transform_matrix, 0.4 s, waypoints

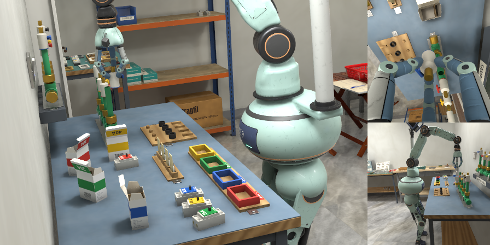R 502 -123 261, 0 0 -100, 73 -69 0, 23, tips 0 -19 146, 16 10 146, -17 10 146. Base. Camera 672 1447 574, -23 -92 -30, -96 27 -8
matrix: 0.688 0.726 -0.001 0.502 0.726 -0.688 -0.002 -0.123 -0.002 0.001 -1.000 0.261; gripper: 0.023; thumb: 0.000 -0.019 0.146; index: 0.016 0.010 0.146; middle: -0.017 0.010 0.146
base: 0.000 0.000 0.000

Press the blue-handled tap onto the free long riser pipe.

matrix: 0.839 0.545 0.002 0.523 0.545 -0.839 -0.008 -0.181 -0.003 0.008 -1.000 0.281; gripper: 0.028; thumb: 0.000 0.014 0.124; index: -0.023 -0.013 0.110; middle: 0.023 -0.014 0.109
base: 0.000 -0.001 0.000
